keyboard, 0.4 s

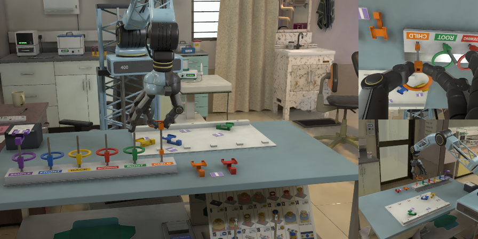R -62 357 1251, -6 99 14, -98 -3 -17, 10, tips 0 -17 175, 30 95 176, 0 15 177, -30 96 176. Base. Camera 524, 0 27 96, 100 1 0

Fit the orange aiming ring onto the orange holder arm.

> f7 j1 x10
